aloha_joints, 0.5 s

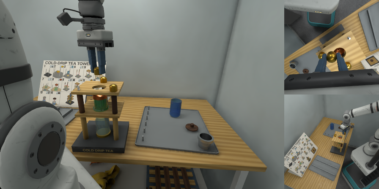R joints -38 -6 126 0 60 -153, 324 207 313, 1 0 -100, -20 98 0, 27. Torso joints 496. Base. Camera 67 -223 414, 69 62 -37, 67 -74 2
[-0.668, -0.107, 2.198, -0.007, 1.048, -2.671, 0.25, 0.496, 0.000, 0.000, 0.000]

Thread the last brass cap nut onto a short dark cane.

[-0.875, -0.092, 2.191, -0.003, 1.042, -2.847, 0.00, 0.496, 0.000, 0.000, 0.000]
